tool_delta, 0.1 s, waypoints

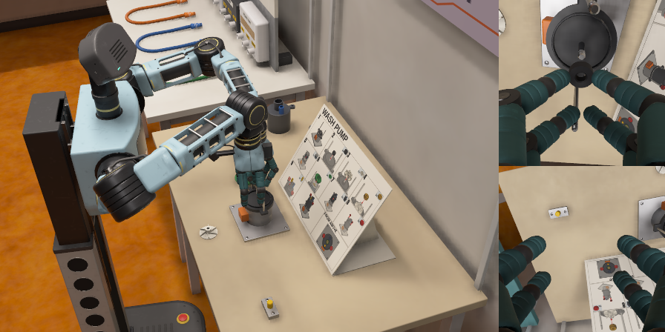R -36 926 1074, 0 100 0, -14 0 99, 60, tips 19 -38 131, 19 38 131, -19 38 131, -19 -38 131. L -15 1112 1326, 6 99 -11, 91 0 42, 17, tips 19 16 131, 19 -18 131, -19 -9 130, -19 9 130. Base. Camera 1277, -3 62 78, 100 4 0

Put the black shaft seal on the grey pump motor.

R500501500500500500501t500500500i500501500m500501500r500499500 L502499511500499500485t500497499i500507498m500500500r500500500 B500500500
